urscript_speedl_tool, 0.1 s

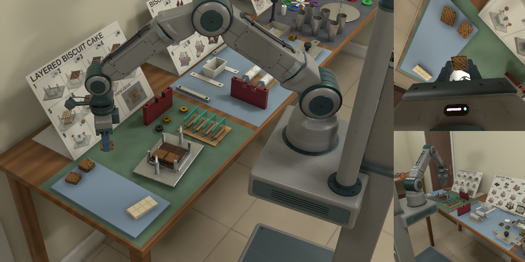R -257 1056 1206, -1 100 0, -16 0 99, 39. Base. Camera 1982, 1 64 77, 100 -1 0

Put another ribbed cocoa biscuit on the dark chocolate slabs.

speedl(in_tool([-0.238, 0.014, -0.017, -0.01, 0.04, -1.25]), a=5)
rq_move(176)
set_base([0.000, 0.000, 0.00])
